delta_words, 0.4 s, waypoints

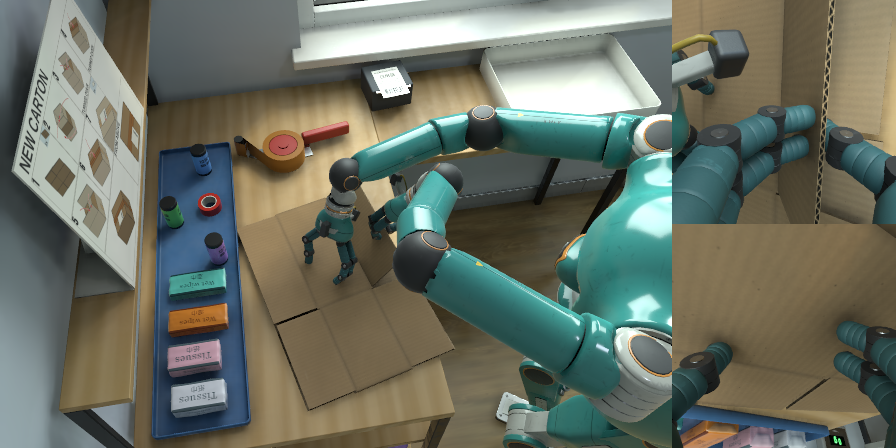R -47 1110 679, -22 89 -39, 80 -7 -59, 70, tips 0 -44 145, 12 43 147, -12 43 146. L 65 1059 740, -56 83 8, 80 51 32, 0, tips 0 26 144, 12 12 140, -12 11 141. Base. Camera 1144, -2 81 58, 100 2 0

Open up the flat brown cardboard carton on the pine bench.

R left 5 up 68 away 28 tipaway 0 close 33t500516500i500486500m500485500 L right 24 up 10 away 12 tipnear 5 tipleft 12t500477491i500506496m500509494 B500500500
